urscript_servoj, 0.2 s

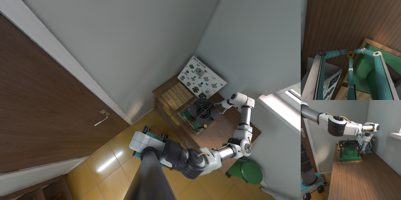R joints 52 55 -45 62 -115 89 36, 586 -477 79, 1 0 -100, -80 60 -1, 22, tips 0 -18 199, 14 8 199, -15 9 199. Torso joints 435. Base. Camera 35 11 1135, 34 15 -93, 39 -92 -1
servoj([0.8994, 0.9515, -0.7886, 1.0843, -2.0003, 1.5560, 0.6304])
rq_move(223)
set_thumb([0.000, -0.018, 0.199])
set_index([0.014, 0.008, 0.199])
set_middle([-0.015, 0.009, 0.199])
set_torso([0.435])
set_base([0.000, 0.000, 0.0000])

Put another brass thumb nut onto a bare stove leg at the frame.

servoj([0.9809, 1.0034, -0.7742, 1.1755, -1.9690, 1.6895, 0.6675])
rq_move(245)
set_thumb([0.000, -0.012, 0.197])
set_index([0.003, 0.003, 0.195])
set_middle([-0.003, 0.002, 0.195])
set_base([0.000, 0.000, 0.0001])
